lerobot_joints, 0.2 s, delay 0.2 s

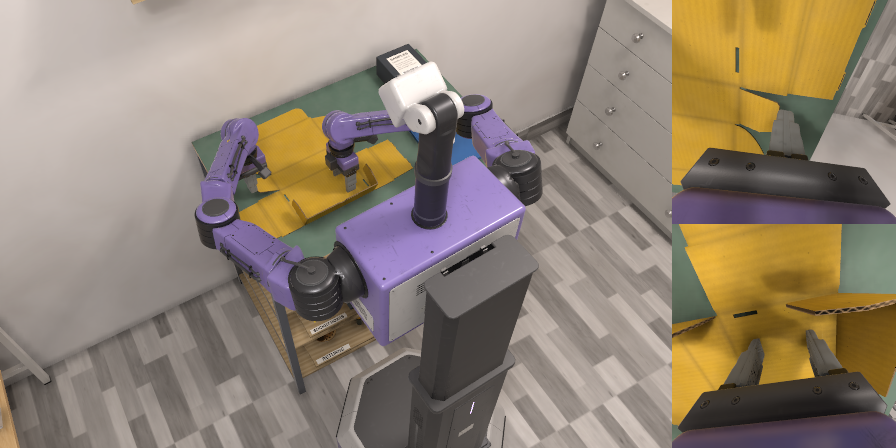R joints 71 25 93 84 -76 -100 0, 522 -74 15, 0 0 -100, -100 0 0, 60. L joints 83 23 82 60 -63 -93 65, 622 163 42, 0 1 -100, 0 100 1, 0. Torso joints 742. Base. Camera -556 496 1475, 53 -26 -81, -51 -86 -6
{"right_j1.pos": 70.8, "right_j2.pos": 25.3, "right_j3.pos": 93.3, "right_j4.pos": 83.7, "right_j5.pos": -75.7, "right_j6.pos": -100.3, "right_j7.pos": 0.1, "right_grip.pos": 64, "left_j1.pos": 83.2, "left_j2.pos": 23.1, "left_j3.pos": 82.0, "left_j4.pos": 59.6, "left_j5.pos": -62.8, "left_j6.pos": -93.2, "left_j7.pos": 64.9, "left_grip.pos": 0, "t1.pos": 741.8, "forward.pos": 0.0, "left.pos": 0.0, "turn_left.pos": 0.0}

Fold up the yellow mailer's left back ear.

{"right_j1.pos": 69.5, "right_j2.pos": 24.7, "right_j3.pos": 93.0, "right_j4.pos": 82.5, "right_j5.pos": -77.3, "right_j6.pos": -98.7, "right_j7.pos": -1.1, "right_grip.pos": 64, "left_j1.pos": 85.8, "left_j2.pos": 17.2, "left_j3.pos": 82.0, "left_j4.pos": 56.7, "left_j5.pos": -59.2, "left_j6.pos": -96.0, "left_j7.pos": 68.5, "left_grip.pos": 0, "t1.pos": 739.9, "forward.pos": 0.0, "left.pos": 0.0, "turn_left.pos": 0.0}
